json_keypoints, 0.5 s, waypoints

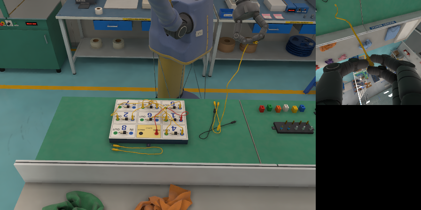R 776 -551 645, 65 -29 -70, 70 58 41, 0, tips 0 -10 158, 15 13 160, -15 7 155. Base. Camera 1166 -1550 1194, -50 53 -68, 71 70 2
{"arm": {"points": [697.2, -516.0, 729.1, 768.6, -557.1, 641.3, 782.6, -545.4, 649.5], "thumb": [0.0, -10.5, 158.3], "index": [15.2, 13.4, 160.3], "middle": [-15.2, 7.4, 154.8]}, "base": [0.0, 0.0, 0.000]}

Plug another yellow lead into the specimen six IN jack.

{"arm": {"points": [739.9, -522.8, 619.2, 810.9, -564.4, 531.2, 825.0, -553.0, 539.6], "thumb": [0.0, 1.5, 149.1], "index": [15.2, -2.7, 151.4], "middle": [-15.2, 9.1, 156.4]}, "base": [0.0, 0.0, 0.001]}
